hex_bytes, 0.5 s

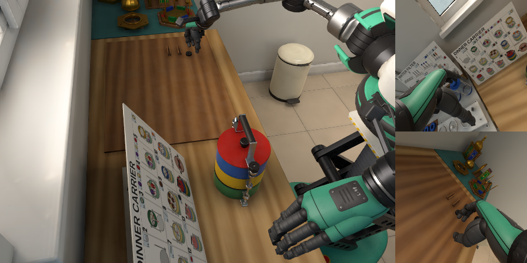R 2 690 1073, 5 100 1, -45 2 90, 34, tips 15 22 125, 24 71 125, 6 71 125, -10 40 66, -22 39 59. L 195 487 232, 0 100 0, 98 0 18, 96, tips 15 12 123, 21 -106 124, 4 -106 125, -13 -107 122, -28 -104 102. Base. Camera 802, 2 74 67, 100 -2 0

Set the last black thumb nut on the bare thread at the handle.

74DC079DF82585AB17A42800800800800800800800800800800800800800800800800800800800800800000800800800800800800800800800800800800800800800800800800
